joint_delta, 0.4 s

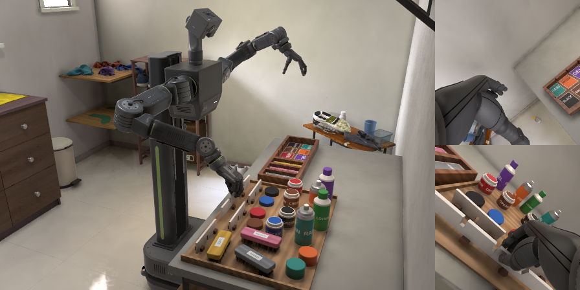R joints 97 101 -120 119 -125 35 -146, 412 -439 53, 6 0 -100, 100 0 6, 1, tips 13 32 104, 20 46 105, 5 46 105, -8 33 51, -18 33 46. L joints 162 79 -131 121 92 -81 40, 430 330 345, 0 0 -100, -100 0 0, 81, tips 13 10 103, 18 -89 104, 3 -90 105, -11 -90 102, -24 -88 86. Torso joints 682. Base. Camera 841 -1594 734, -37 85 -37, 92 39 0

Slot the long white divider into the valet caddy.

R521463583602494644599499t502517493i498492497m499491496r500500498l500501498 L499499500499500501500500 B500500500
